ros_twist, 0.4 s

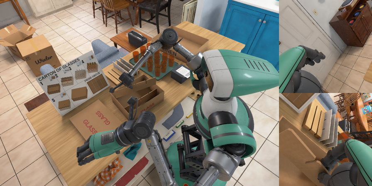R 490 -245 182, -31 -19 -93, 48 -88 2, 0, tips 15 38 124, 24 53 125, 7 52 125, -10 42 56, -22 42 51. L 526 307 455, 27 4 -96, -95 -17 -27, 96, tips 15 12 123, 21 -106 124, 4 -106 125, -13 -107 122, -28 -104 102. Base. Camera 352 547 1029, 7 -65 -75, -100 -5 -5

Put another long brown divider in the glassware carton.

right_twist: {linear: {x: 0.039, y: -0.071, z: -0.065}, angular: {x: -0.02, y: 0.00, z: 0.10}}
right_gripper: {position: 0.000}
right_thumb: {thumb_x: 0.000, thumb_y: 0.000, thumb_z: 0.000}
right_index: {index_x: 0.000, index_y: 0.000, index_z: 0.000}
right_middle: {middle_x: 0.000, middle_y: 0.000, middle_z: 0.000}
right_ring: {ring_x: 0.000, ring_y: 0.000, ring_z: 0.000}
right_little: {little_x: 0.000, little_y: 0.000, little_z: 0.000}
left_twist: {linear: {x: 0.000, y: 0.000, z: 0.000}, angular: {x: 0.00, y: 0.00, z: 0.00}}
left_gripper: {position: 0.096}
left_thumb: {thumb_x: 0.000, thumb_y: 0.000, thumb_z: 0.000}
left_index: {index_x: 0.000, index_y: 0.000, index_z: 0.000}
left_middle: {middle_x: 0.000, middle_y: 0.000, middle_z: 0.000}
left_ring: {ring_x: 0.000, ring_y: 0.000, ring_z: 0.000}
left_little: {little_x: 0.000, little_y: 0.000, little_z: 0.000}
cmd_vel: {linear: {x: 0.000, y: 0.000}, angular: {z: 0.000}}
